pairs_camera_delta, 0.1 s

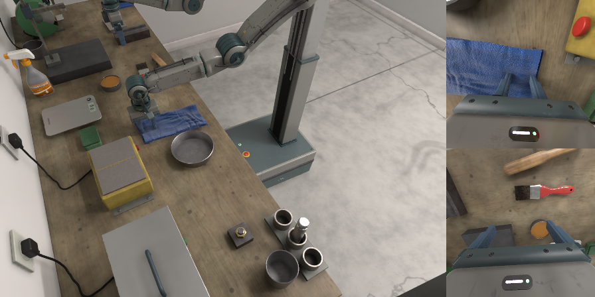R -456 -498 1317, 0 62 79, 42 71 -56, 110. L -301 -83 1199, 0 62 79, -90 34 -28, 40. Camera 910, 0 -62 -79

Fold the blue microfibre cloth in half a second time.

R: position x=+0 y=+0 z=+0 | L: position x=+1 y=+3 z=+4 grip=-9
